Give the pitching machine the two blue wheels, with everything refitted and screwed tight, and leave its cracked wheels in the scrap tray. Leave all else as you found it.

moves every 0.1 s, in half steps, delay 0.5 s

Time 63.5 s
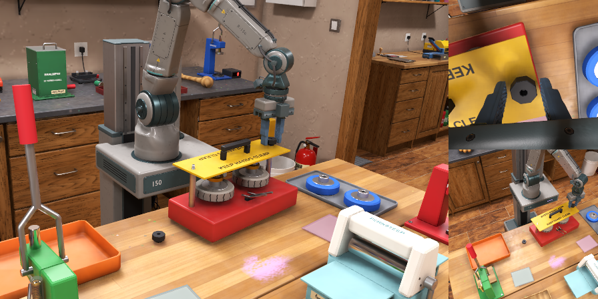C519 R542607574500600500591500541041e473504604

R500500500500608500500
R500500500500608500500
R500500500500610500500
R500500500502610501500
R500500500502608501500
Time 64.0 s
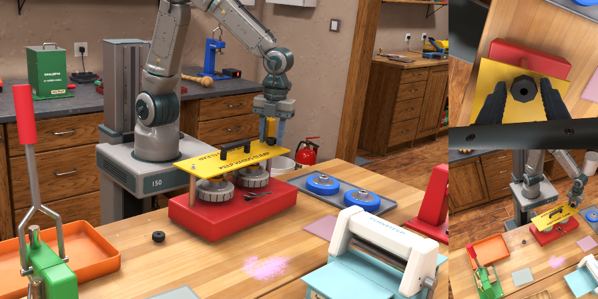C519 R542607575500600501583500444041e473503605

R500500500500608500500
R500500500500608500500
R500500500501608498500
R500500500501608498500
R500500500502608501500
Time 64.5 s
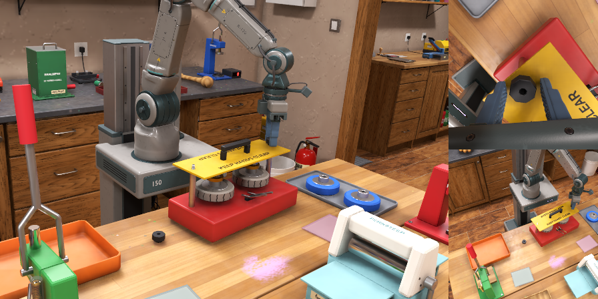C519 R542607575500600500495500400041e474504606

R500498500502610501500
R500500500500610500500
R498500499500608500500
R500500500501608498500
R500500500501608498500
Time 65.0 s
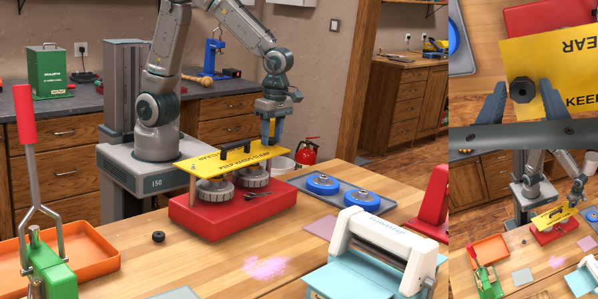C519 R542607575500600500412500452041e474503607

R500500500500608500500
R500500500500608500500
R500500500501608498500
R498500499501608498500
R500498500502588501500
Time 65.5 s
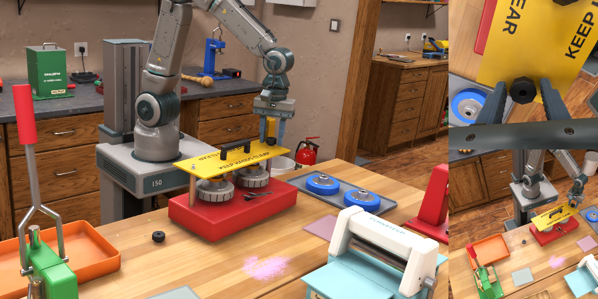C519 R542607575500600500414500550041e474503608

R502500501502562501500
R500500500500534500500
R498500499
hold
R500500500500500500460
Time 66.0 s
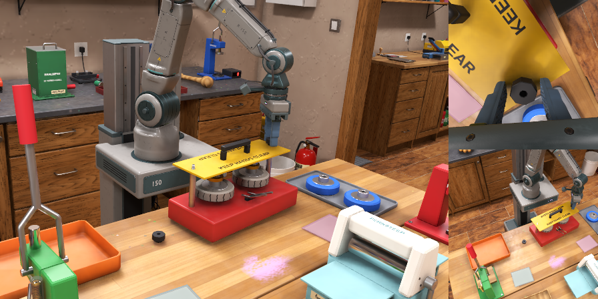C519 R542607575500600500492500600041e475503608

hold
hold
hold
R501500498500496500500
R501500498500462500500
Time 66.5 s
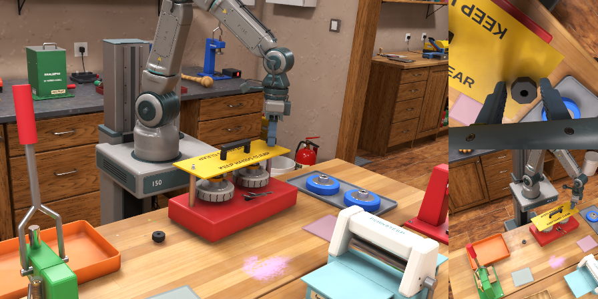C519 R542607574500600500507500600035e475503608

R501500498500420500500
R501500498500398500500
R500500500500392500500
R500500500498390499500
R500500500498390499500
R500500500498392499500
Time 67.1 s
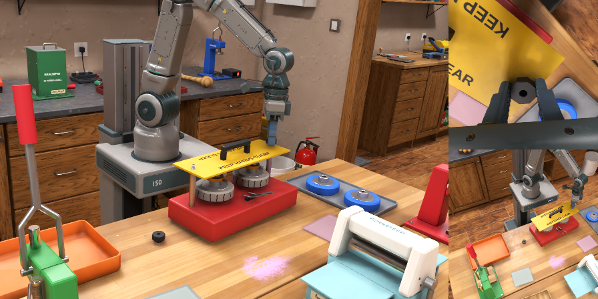C519 R542607575500600500487500599030e475503608

R500500500498392499500
R498500499500392500500
R498500499500390500500
R498500499498390501500
R498500499498392501500
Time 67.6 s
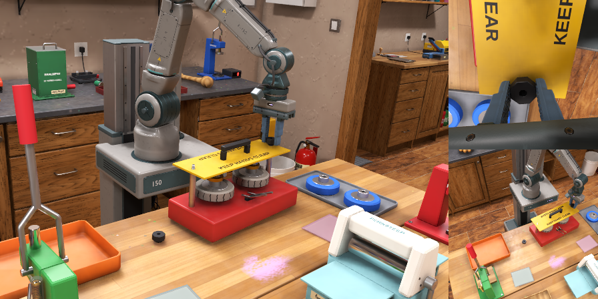C519 R542607575500600500409500542030e474503607

R498500499499392502500
R498500499499392502500
R498500499499392502500
R496500499498390501500
R496500499498390499500
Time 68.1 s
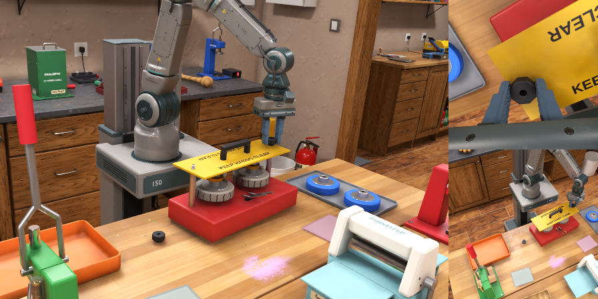C519 R543607575500600500417500444030e474503607

R496500499498392501500
R496500499498392501500
R497500497498392499500
R497500497498392499500
R497500497496390499500
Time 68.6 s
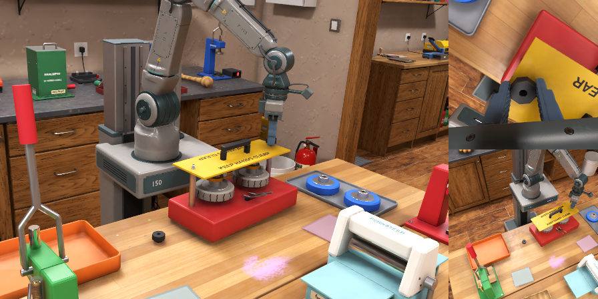C519 R543607575500600501505501400030e473503606

R499500498496390499500
R499500498498392499500
R499500498498392499500
R499500498498392499500
R499500498498412499500
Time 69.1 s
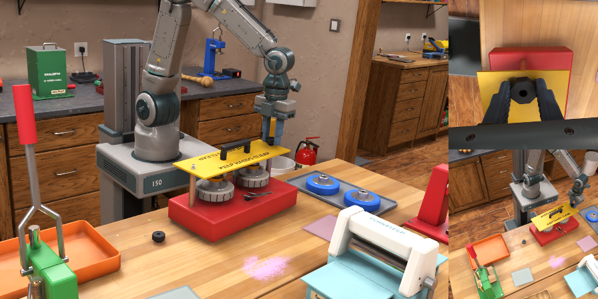C519 R543607575500600501588501452030e473504605

R499500498498440499500
R499500498500466500500
hold
hold
R499500498500502500511
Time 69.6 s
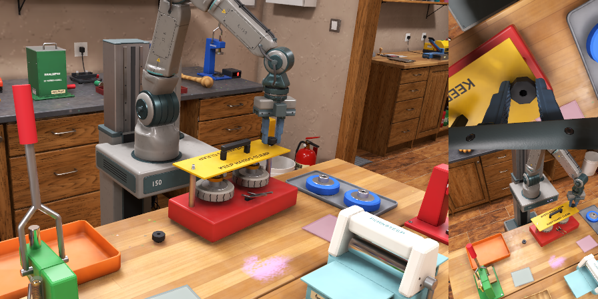C519 R542607575500600500588500548030e473504604

hold
hold
hold
R500500500498502499500
R500500500500536500500
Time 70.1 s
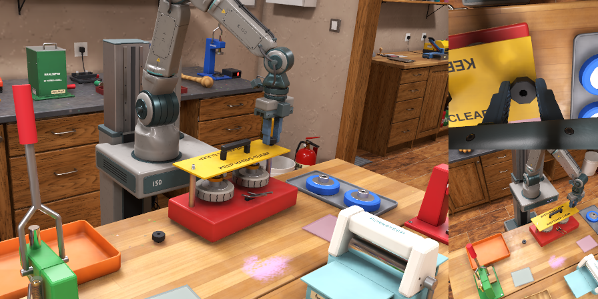C519 R542607575500600501575500566030e473504604

R500500500501580498500
R502500501501604498500
R500498500500608500500
R500498500502608501500
R500500500502608501500
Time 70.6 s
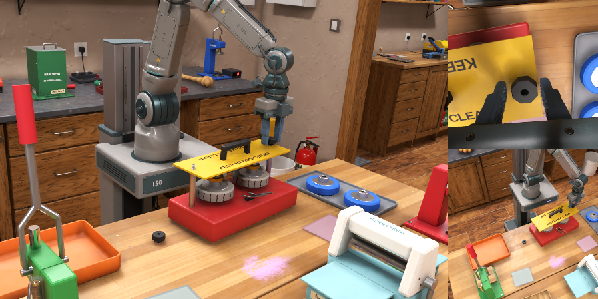C519 R542607574500600500578500562041e473504604

R500500500500608500500
R500500500500610500500
R500500500501608498500
R500500500500608500500
R500500500502608501500
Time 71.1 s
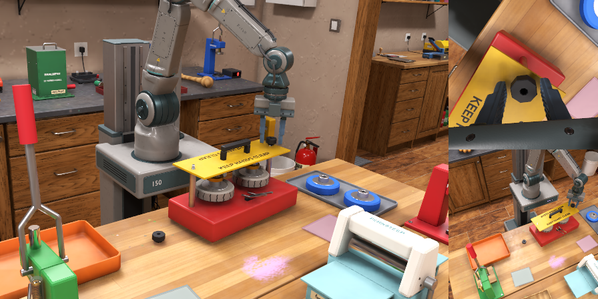C519 R542607575500600500596500471041e473503605

R500500500502608499500
R498500499500610500500
R498500499500610500500
R500500500502608501500
R500500500502608499500
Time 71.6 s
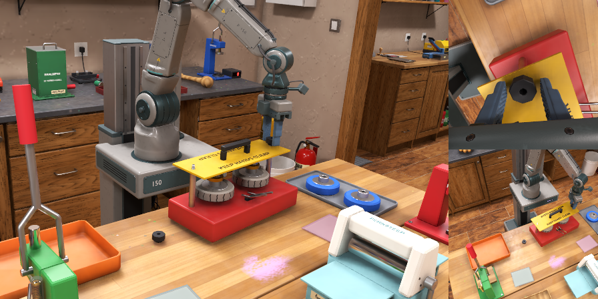C519 R542607575500600500525500403041e473503606

R500500500501608498500
R500500500500608500500
R500500500500608500500
R500500500502608501500
R500500500502610499500
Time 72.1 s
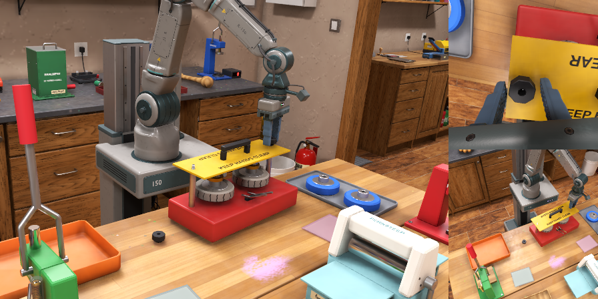C519 R542607575500600500431500428041e474503607

R500500500500610500500
R500500500500608500500
R500500500500608500500
R500500500501608498500
R500498500501606498500
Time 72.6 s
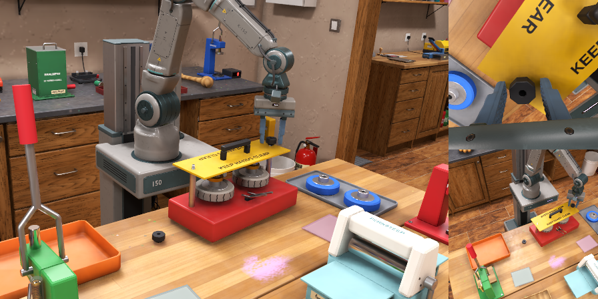C519 R542607575500600501402500522041e474503607

R500498500500588500500
R500500500500562500500
R500502500500534500500
hold
hold
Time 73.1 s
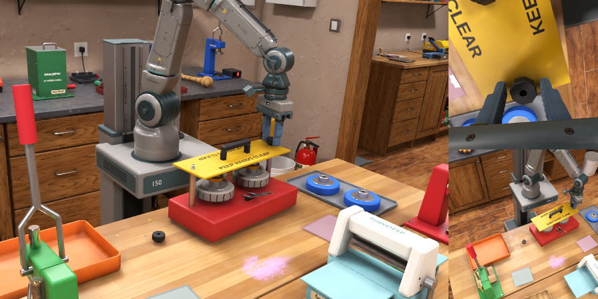C519 R542607575500600500468500595041e474503608

R500500500500500500460
hold
hold
hold
R499498498500496500500
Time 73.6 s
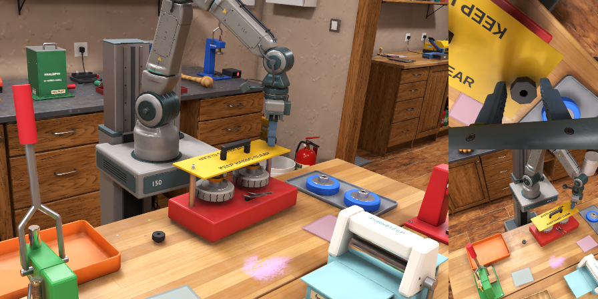C519 R542607575500600500507500600041e475503608

R499498498500462500500
R501498498500420500500
R500498500500398500500
R500498500500392500500
R500498500500390500500
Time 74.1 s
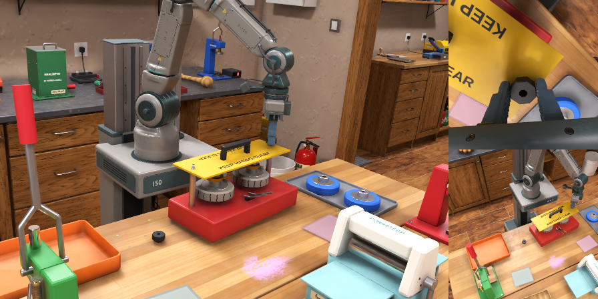C519 R542607575500600500506500600031e475503608

R498498499498390499500
R498498499498392501500
R498498499498392501500
R498498499498390499500
R498498499500390500500
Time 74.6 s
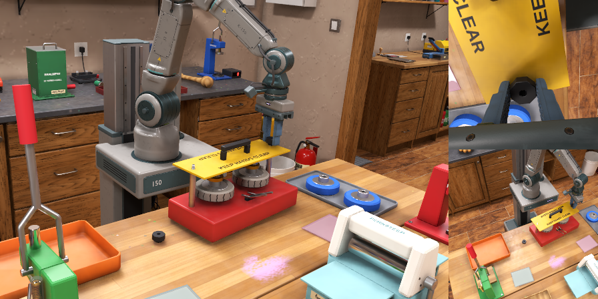C519 R543607575500600501426500567031e474503608

R498498499498392499500
R498498499498392499500
R498498499498392501500
R498498499498392501500
R498498499499390502500
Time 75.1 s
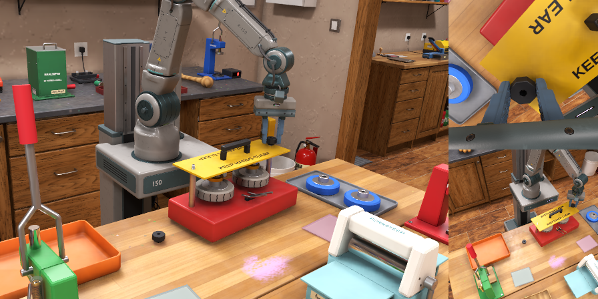C519 R543607575500600501404500471031e474503607

R498498499498390501500
R498498499498392499500
R496498499498392499500
R496498499498390499500
R497498497498392499500
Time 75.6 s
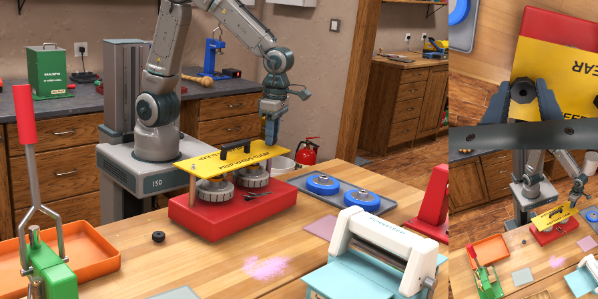C519 R543607575500600501474501403031e474503606

R499498498498392499500
R499498498496392499500
R499498498496390499500
R499498498496390499500
R499498498498392499500
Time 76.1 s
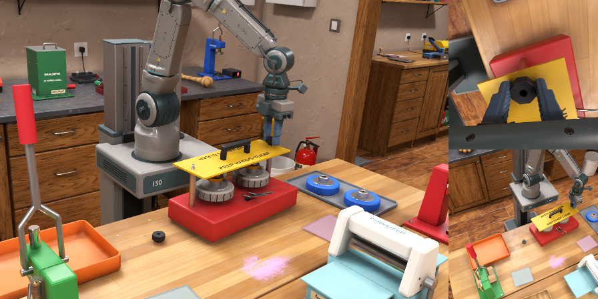C519 R543607575500600501569501428031e473504605

R499498498498394499500
R499498498498412499500
R499498498498438499500
R499498498500466500500
hold
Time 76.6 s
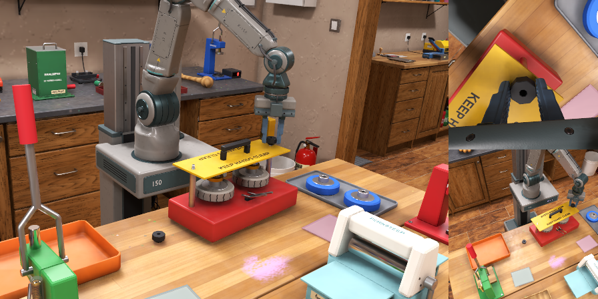C519 R543607575500600500598500522031e473504605

hold
R499498498500500500511
hold
hold
hold
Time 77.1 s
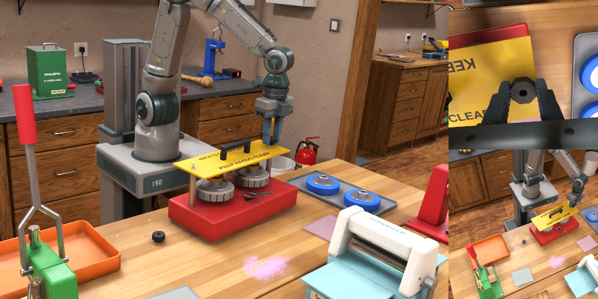C519 R542606575500600500575500566031e473504604

R502500501500504500500
R500500500500538500500
R500502500500580500500
R499500502501602498500
R500500500501608498500
